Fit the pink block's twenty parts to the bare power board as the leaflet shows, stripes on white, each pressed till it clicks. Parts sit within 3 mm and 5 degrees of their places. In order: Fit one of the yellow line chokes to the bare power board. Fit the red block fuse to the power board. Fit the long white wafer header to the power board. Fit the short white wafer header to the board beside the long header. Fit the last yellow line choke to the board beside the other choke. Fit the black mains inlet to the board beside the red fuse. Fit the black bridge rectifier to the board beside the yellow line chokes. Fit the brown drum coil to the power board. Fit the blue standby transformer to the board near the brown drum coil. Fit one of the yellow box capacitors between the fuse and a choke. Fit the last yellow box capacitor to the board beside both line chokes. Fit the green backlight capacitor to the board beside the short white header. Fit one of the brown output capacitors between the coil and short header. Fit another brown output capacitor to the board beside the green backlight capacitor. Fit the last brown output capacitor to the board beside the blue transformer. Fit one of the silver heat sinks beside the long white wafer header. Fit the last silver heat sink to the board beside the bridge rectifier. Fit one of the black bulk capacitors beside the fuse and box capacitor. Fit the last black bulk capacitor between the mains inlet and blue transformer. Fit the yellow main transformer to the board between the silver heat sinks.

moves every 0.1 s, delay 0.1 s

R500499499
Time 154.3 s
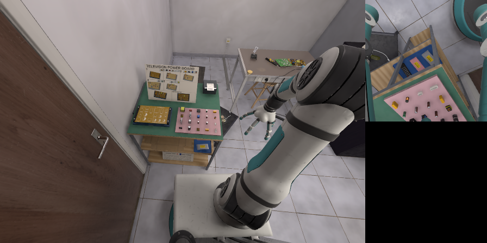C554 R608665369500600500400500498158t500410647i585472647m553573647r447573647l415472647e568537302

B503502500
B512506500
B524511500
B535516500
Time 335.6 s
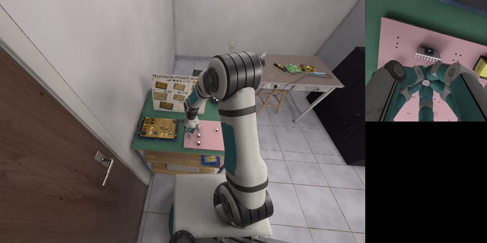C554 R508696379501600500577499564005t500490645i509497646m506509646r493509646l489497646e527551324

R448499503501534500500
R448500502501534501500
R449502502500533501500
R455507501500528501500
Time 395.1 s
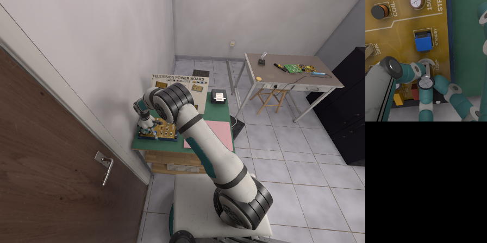C554 R443706384498600500408498461015t500485646i589471645m509513646r490513646l410471645e496576327

R500502499
hold
R501499499
hold
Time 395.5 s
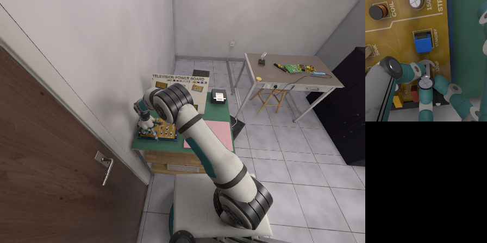C554 R443707384498600500408498461015t500485646i589471645m509513646r490513646l411471646e496576327

hold
R501501499
R501504499
R501506499
R501508499
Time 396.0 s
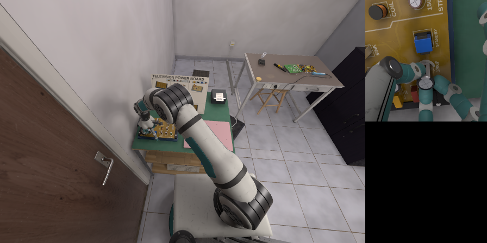C554 R442708384497600501408498461015t500485645i589471645m509512646r490513646l411471646e495577328

hold
hold
R501503499t500528479m484478482r516478482
R501499499t500522486m488483488r513483488
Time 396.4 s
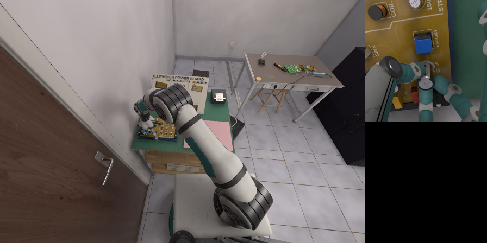C554 R442708384498600500408498461015t500485645i589471645m509512646r490513646l411471646e495577328

R501499499t500508496m495494497r505494497
R501499499t500499500m499500500r500500499
Rm500500499r500500499
Rt500500499m500501499r500500499
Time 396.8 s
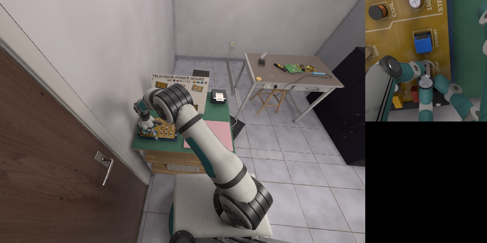C554 R443707384498600500408498461019t500483646i589471645m510514647r489515646l411471646e496577327

Rt500500499r500500499
Rt500498500m501502500r499502500
Rt500497500m501503500r498503500
Rt500497500m501503500
Ri507498497m502502500r499501500l493498496
R501498499t500498500i515495491m502502500r500501500l487496492
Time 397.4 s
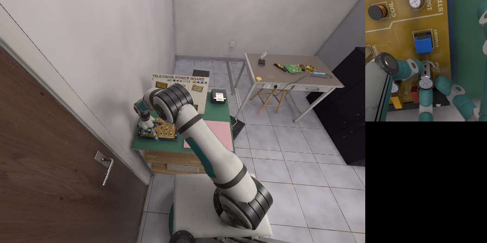C554 R443708384498600500408498461025t500480646i589471645m512517646r487517646l411471645e496577327

R501495499t500498501i516495491l482494488
R501492499i514495490r500501501l485495490
R501486499i510497492l489496491
R503482500t500498500m501502500r498502500l494498495
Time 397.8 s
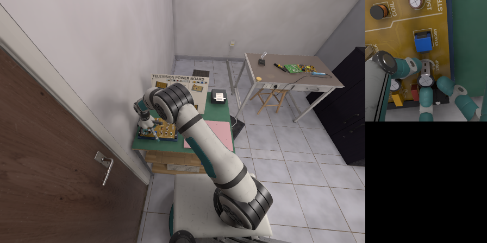C554 R443705384498600500408498461029t500478647i607465634m513518646r487518646l392465634e497575326

R514480504500496500500t500494500i503499498m503505500r496505500l497499497
R527482508500491500500t500492500m505506500r495506500
R539488512500487500500i504499497
R545494514500484499500i504499496r498503500l496499496
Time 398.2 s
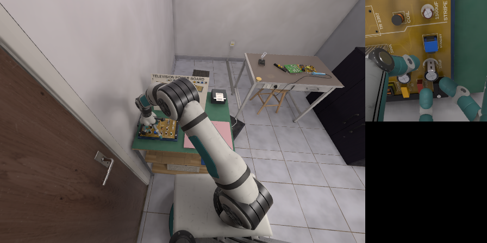C554 R451698387497600500412498453041t500471647i609465633m517523646r483523646l390464632e503568327

R548498515500483499500i503499497
R547499515500482499500i503499497
R547499514500482499500
R548499514500482499500
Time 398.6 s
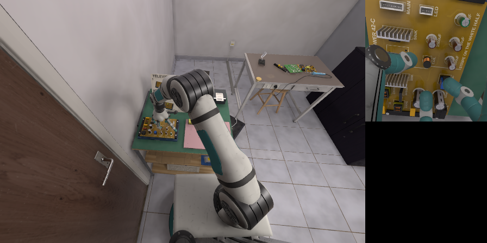C554 R471697394498600500427499431045t500469647i610464632m518524646r482525646l389464631e512565331

R548499515500483499500
R548499515501483500500
R548499515501482500500
R548499514501482499500
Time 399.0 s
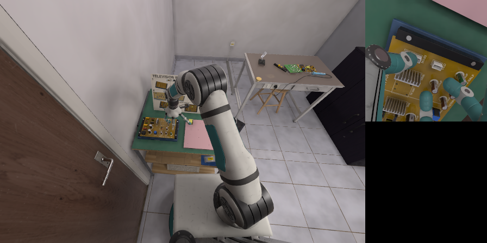C554 R491697401499600500448499414045t500469647i611464631m518524646r482525646l389464631e522563334

R547501515501482499500
R545504514500482499500
R538511511500483499500
R528517508501483499500
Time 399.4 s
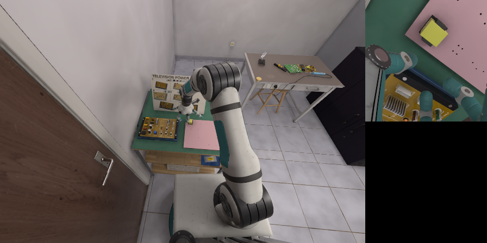C554 R511699408500600500473500404045t500469647i611464631m518524646r482525646l389464631e531565338

R516518504501486499500
R506514501501490500500
R502506500501494500500
R501501499
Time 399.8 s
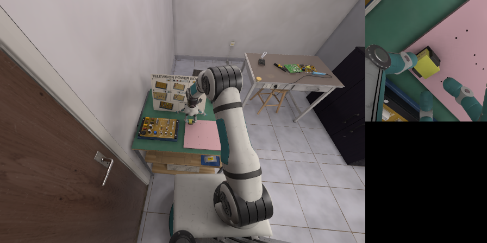C554 R517706409500600500492500400045t500469647i611464631m518524646r482525646l389464631e532569341

R501499499500500500500
hold
R501500499
R500506499
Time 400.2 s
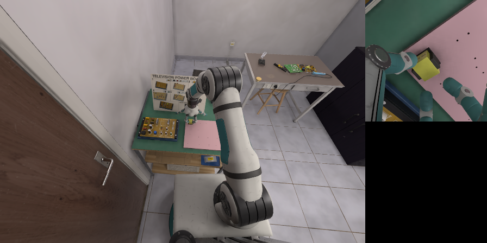C554 R517707409500600500493500400045t500469647i611464631m518524646r482525646l389464631e532569341

R500511498
R500512499
R501510499
R501506498
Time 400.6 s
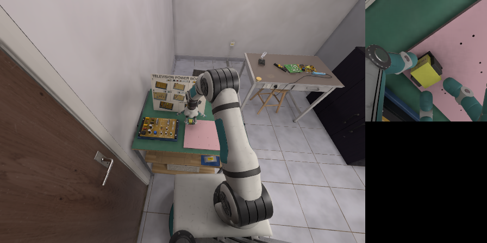C554 R516712409500600500493500400045t500469647i611464631m518524646r482525646l389464631e532572343

hold
R501499499
Rt500502500i502499498m499500500r501499500l498499498
Rt500505500m497497500r503496500
Rt500505500
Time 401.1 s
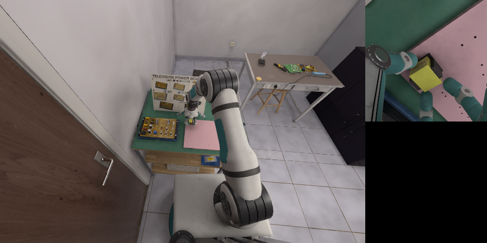C554 R516712409500600500493500400044t500470647i612464630m518524646r482524646l389464631e531573343

Rt500505500i501500499m498497500r503496500
Rt500505500m498497500r503496500
Rt500505500m498497500r503496500
Rt500500499m497496501r500500499
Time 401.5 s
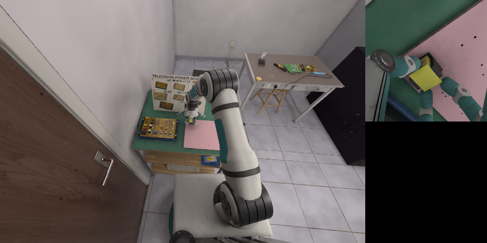C554 R516712409500600500493501400035t500476647i612464630m515521647r485521647l389464631e531573343

Rt500511494i500499500m494492496r506491495l500500499
Rt500523486i497501502m489484489r512482488l503501502
Rt500531479i495502505m485478483r517477483l505502505
R501498499t500530480i494502505r515477484l505502504
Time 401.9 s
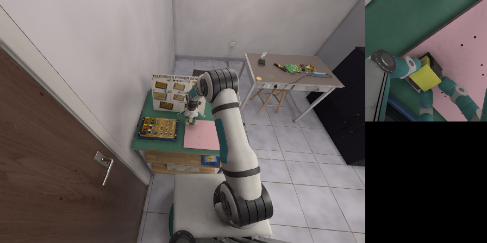C554 R516712409500600500493500400030t500477646i609464632m513519646r487519646l393465634e531573343

R501493499i494502505m487480486l504502503
R501486499t500529481i494502505r513477485l504501503
R501476499i494502504m488479486l506502504
R499468499
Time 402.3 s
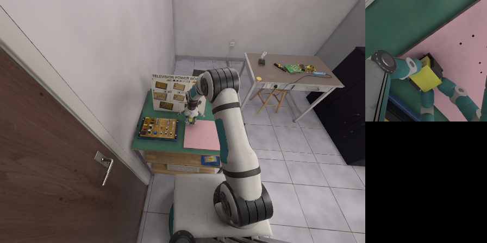C554 R516709409500600501493501400029t500478646i603467638m512519645r488519645l398467638e532569341

R490464499
R479466497i495501503r512477485l504501502
R467476496i494502503l504501502
R459487496
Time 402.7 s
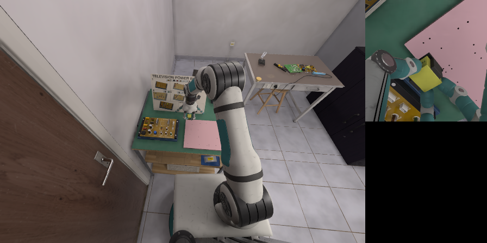C554 R510694409500600501493501400029t500478646i597468641m512519645r488519645l404469642e529562336

R455495496i496501502m489478485r512476485l504501502
R455498496i496501502l504501502
R455499495
R455499494i497501501r511476485l503501501
